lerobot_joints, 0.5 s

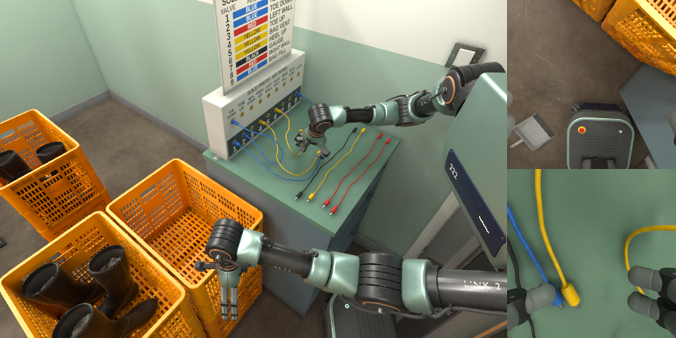R joints -10 46 114 26 -103 49, 371 -476 41, -1 -34 -94, 82 -54 19, 56, tips 0 -37 135, 12 36 136, -12 36 136. L joints 44 -17 55 -12 -100 100, 615 83 55, 0 0 -100, 0 -100 0, 126, tips 0 75 145, 12 -74 147, -12 -74 147. Torso joints 779. Base. Camera 528 388 823, 6 -69 -72, -100 -7 -2
{"right_j1.pos": -9.5, "right_j2.pos": 45.6, "right_j3.pos": 114.2, "right_j4.pos": 25.7, "right_j5.pos": -103.4, "right_j6.pos": 48.8, "right_grip.pos": 44, "right_thumb_x.pos": 0.0, "right_thumb_y.pos": -36.8, "right_thumb_z.pos": 134.6, "right_index_x.pos": 11.5, "right_index_y.pos": 35.9, "right_index_z.pos": 135.7, "right_middle_x.pos": -11.5, "right_middle_y.pos": 36.2, "right_middle_z.pos": 135.7, "left_j1.pos": 43.5, "left_j2.pos": -17.0, "left_j3.pos": 55.0, "left_j4.pos": -12.4, "left_j5.pos": -99.6, "left_j6.pos": 99.9, "left_grip.pos": 100, "left_thumb_x.pos": 0.0, "left_thumb_y.pos": 75.1, "left_thumb_z.pos": 145.4, "left_index_x.pos": 11.5, "left_index_y.pos": -74.1, "left_index_z.pos": 146.5, "left_middle_x.pos": -11.5, "left_middle_y.pos": -74.1, "left_middle_z.pos": 146.5, "t1.pos": 779.1, "forward.pos": 0.0, "left.pos": 0.0, "turn_left.pos": 0.0}

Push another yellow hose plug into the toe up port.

{"right_j1.pos": -9.6, "right_j2.pos": 42.6, "right_j3.pos": 110.6, "right_j4.pos": 22.3, "right_j5.pos": -100.5, "right_j6.pos": 46.3, "right_grip.pos": 44, "right_thumb_x.pos": 0.0, "right_thumb_y.pos": -36.7, "right_thumb_z.pos": 134.5, "right_index_x.pos": 11.5, "right_index_y.pos": 36.0, "right_index_z.pos": 135.6, "right_middle_x.pos": -11.5, "right_middle_y.pos": 36.2, "right_middle_z.pos": 135.3, "left_j1.pos": 43.5, "left_j2.pos": -17.0, "left_j3.pos": 55.1, "left_j4.pos": -12.4, "left_j5.pos": -99.6, "left_j6.pos": 99.9, "left_grip.pos": 100, "left_thumb_x.pos": 0.0, "left_thumb_y.pos": 75.2, "left_thumb_z.pos": 145.4, "left_index_x.pos": 11.5, "left_index_y.pos": -74.1, "left_index_z.pos": 146.5, "left_middle_x.pos": -11.5, "left_middle_y.pos": -74.1, "left_middle_z.pos": 146.5, "t1.pos": 779.2, "forward.pos": -0.1, "left.pos": 0.0, "turn_left.pos": 0.0}
